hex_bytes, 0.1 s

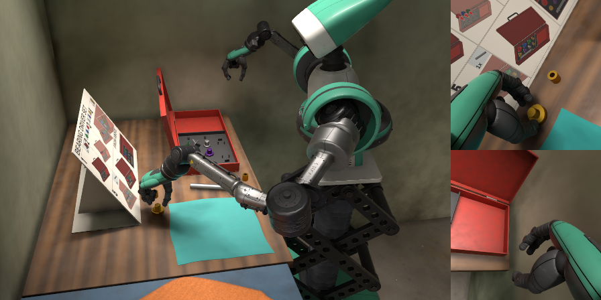R 56 605 1599, 0 100 1, -97 0 26, 36, tips 15 21 125, 24 72 126, 6 72 125, -10 40 66, -21 40 59. L -181 767 978, 0 100 0, 94 0 -34, 30, tips 15 -24 124, 24 -69 126, 7 -68 126, -10 -40 66, -21 -39 59. Base. Camera 810, 1 51 86, 100 -3 0

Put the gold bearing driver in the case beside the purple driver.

800800800800800800A058008008008008008008008008008008008008008008007FE80E818800800800E888017F180080181B801800828801800800800800800800800800800
